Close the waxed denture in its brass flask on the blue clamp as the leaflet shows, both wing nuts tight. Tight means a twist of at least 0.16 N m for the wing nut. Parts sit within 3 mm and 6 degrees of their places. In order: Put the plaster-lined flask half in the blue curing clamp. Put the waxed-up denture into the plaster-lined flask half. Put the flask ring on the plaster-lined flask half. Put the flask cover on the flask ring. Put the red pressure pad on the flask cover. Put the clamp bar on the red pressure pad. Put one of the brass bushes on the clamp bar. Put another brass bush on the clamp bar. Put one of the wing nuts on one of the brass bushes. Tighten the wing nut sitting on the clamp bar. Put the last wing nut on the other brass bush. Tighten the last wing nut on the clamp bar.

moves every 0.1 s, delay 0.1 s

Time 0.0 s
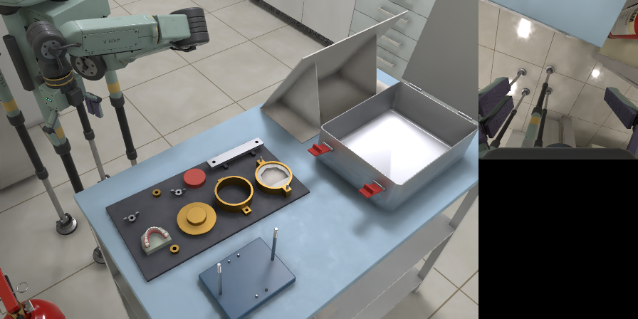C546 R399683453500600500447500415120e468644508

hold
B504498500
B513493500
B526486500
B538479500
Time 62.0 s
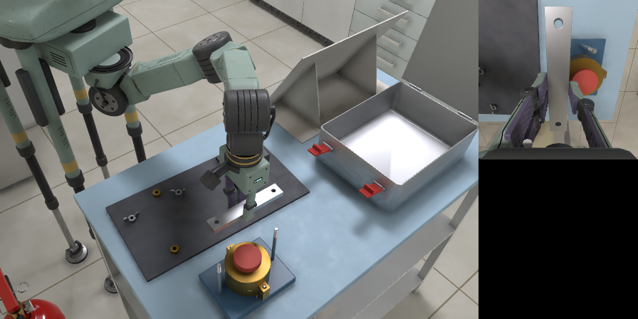C546 R503670379499600501558502418027e488639462

R503510472
R502512484
R502508494
R501502499500500499500
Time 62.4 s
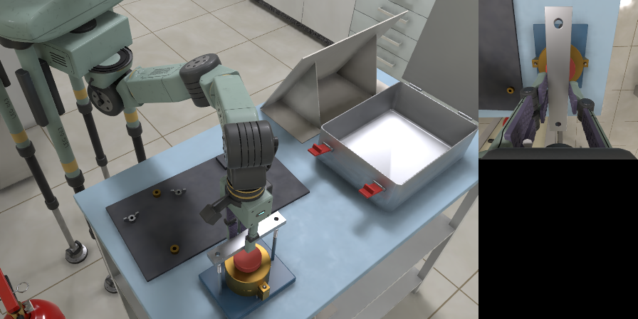C546 R503674366500600501558501419027e482642448

hold
hold
R501500500
R501502500
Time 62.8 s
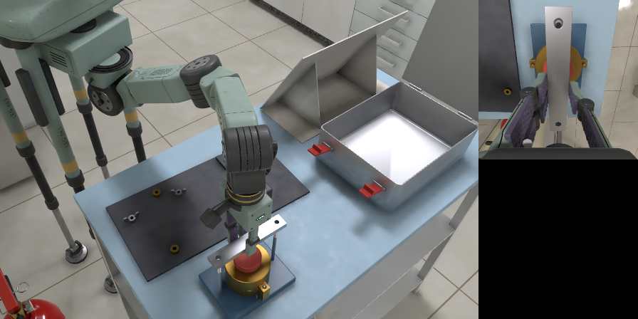C546 R503675366500600500558500419027e482643448

R500504500500499499500
R500504500
R500504500
R500504501
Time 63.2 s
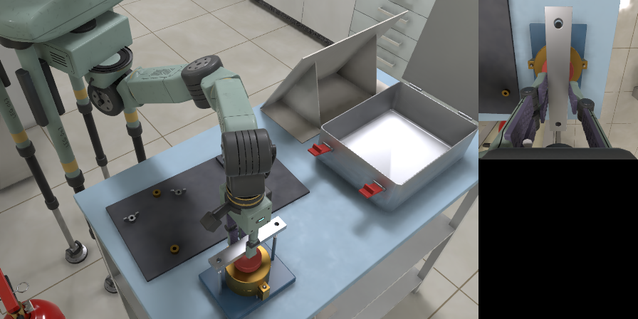C546 R504677366501600500559500419027e483643449

R500504501
R500503500
R500504500
R500504500
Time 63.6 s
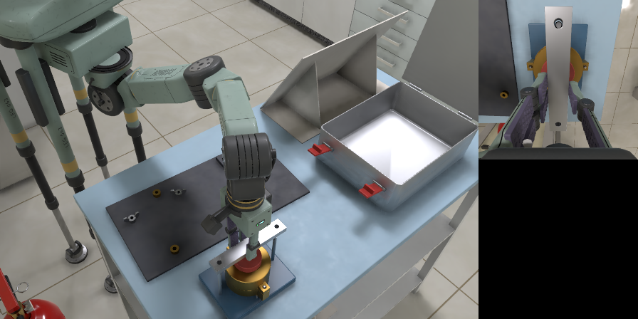C546 R504679366501600500559500419027e484644450

R500504500
R500504500
R500504500
R500504501
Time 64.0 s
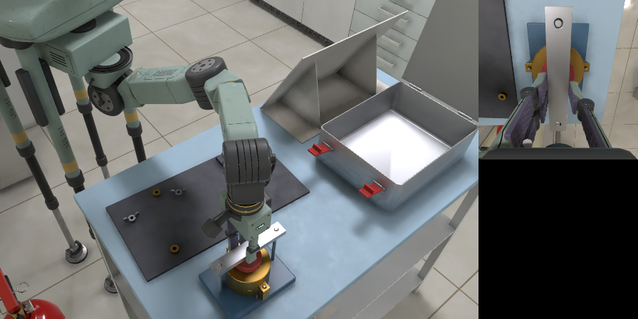C546 R504681366501600500559500419027e485645450

R500504501
R500503500
R500503500
R500504500
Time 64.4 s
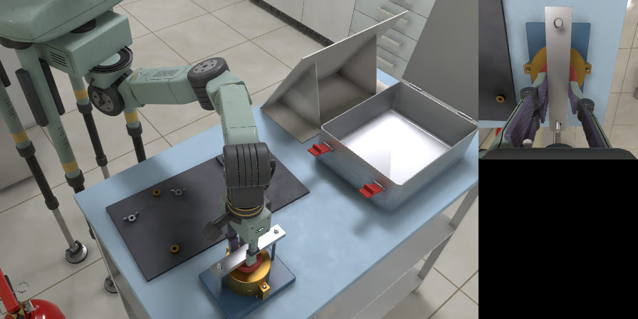C546 R504684366501600500559500419027e486646451

R500504500
R500504500
R500503500
hold
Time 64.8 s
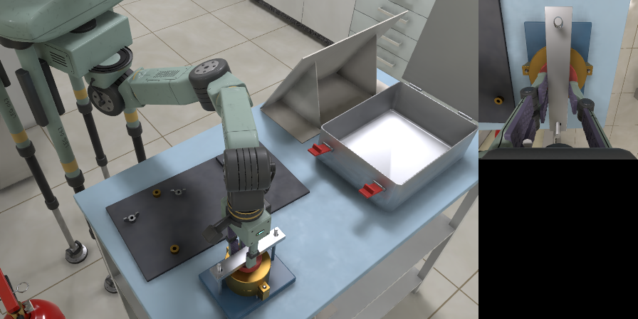C546 R504686366501600500559500419027e487647451

hold
R500501500500500500512
hold
hold
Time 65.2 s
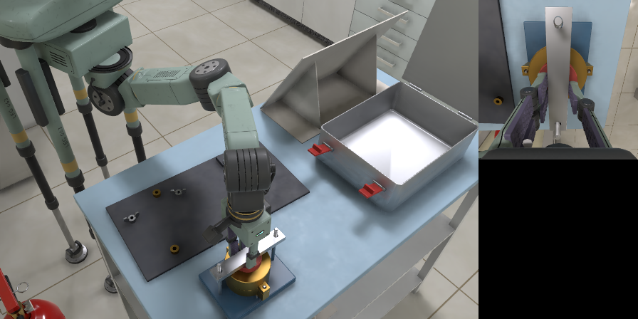C546 R504686366501600500559500419030e487647452

hold
hold
hold
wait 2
R499490500
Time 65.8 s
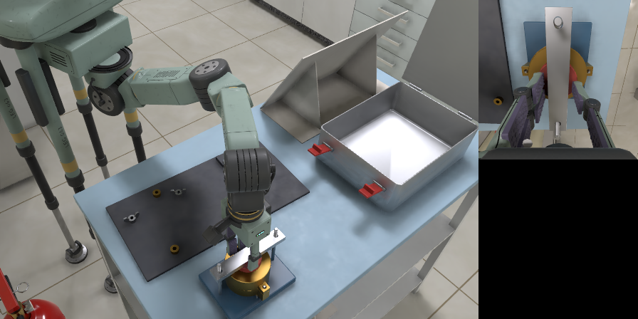C546 R504686366501600500559500419039e487647451

R499479501500500500496
R497471503
R493469508
R485475516500501500500
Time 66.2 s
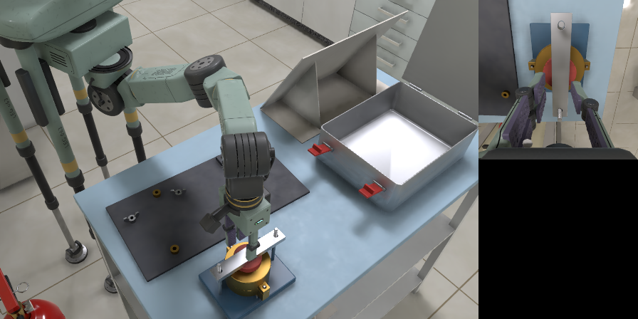C546 R503677367501600500559500419035e484644450

R477482525
R471490533500501500500
R466496537
R465501539501501501500e513500537
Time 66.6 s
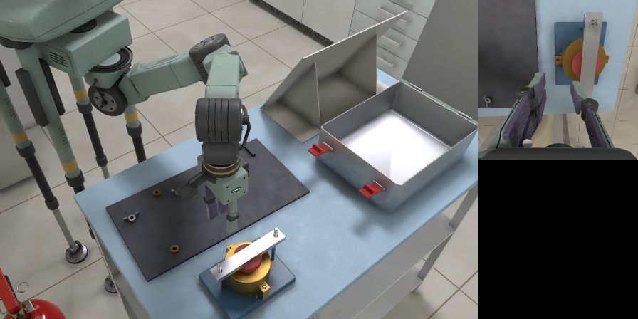C546 R492670378502600500557499418035e487638462

R464502539501502501500e513504535
R465504539501502502500
R464505540501502502500
R464508540501502501500
